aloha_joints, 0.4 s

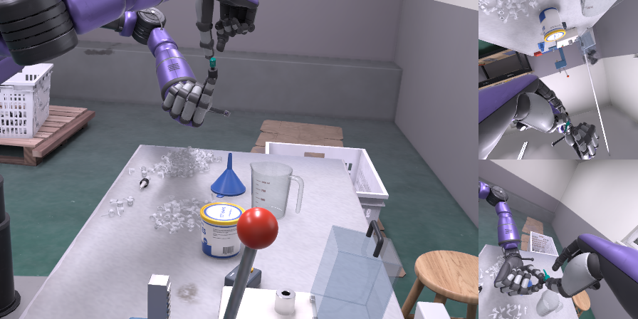R joints 105 49 -79 103 106 -56 5, 751 -151 1223, 3 27 -96, 59 77 23, 4, tips 37 53 218, 37 108 219, 10 60 133, -16 57 117, -34 59 109. L joints 88 26 -118 94 -117 -55 39, 728 -104 1121, 24 -51 82, 26 85 45, 0, tips 35 -71 217, 37 -104 223, 10 -60 133, -16 -58 117, -34 -59 110. Torso joints 422. Camera 662 -1716 1457, 10 94 -34, 99 -8 6
[1.534, 0.458, -2.057, 1.642, -2.045, -0.955, 0.677, 0.00, 0.035, -0.071, 0.217, 0.037, -0.104, 0.223, 0.010, -0.060, 0.133, -0.016, -0.058, 0.117, -0.034, -0.059, 0.110, 1.835, 0.852, -1.379, 1.794, 1.845, -0.981, 0.088, 0.03, 0.037, 0.053, 0.218, 0.037, 0.108, 0.219, 0.010, 0.060, 0.133, -0.016, 0.057, 0.117, -0.034, 0.059, 0.109, 0.422]

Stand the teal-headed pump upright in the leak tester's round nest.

[1.533, 0.458, -2.056, 1.642, -2.045, -0.956, 0.675, 0.00, 0.037, -0.082, 0.213, 0.037, -0.094, 0.220, 0.010, -0.060, 0.133, -0.016, -0.057, 0.118, -0.032, -0.059, 0.109, 1.819, 0.865, -1.368, 1.795, 1.863, -0.968, 0.074, 0.03, 0.036, 0.054, 0.218, 0.036, 0.108, 0.219, 0.010, 0.060, 0.133, -0.016, 0.057, 0.118, -0.032, 0.059, 0.109, 0.422]
